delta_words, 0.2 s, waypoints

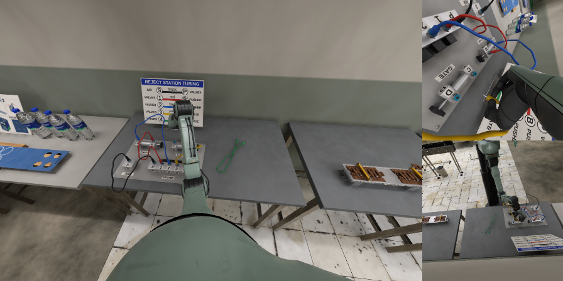R -165 580 625, 31 82 47, -94 21 25, 0, tips 24 42 128, 25 65 130, 8 55 76, -13 52 67. Base. Head -15 48. Camera 737, 0 74 67, 100 0 0

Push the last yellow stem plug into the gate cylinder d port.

R left 8 down 12 tipaway 4 ccw 13 open 1t502523487i505478485m500500499r500500500 B500500500 E501500
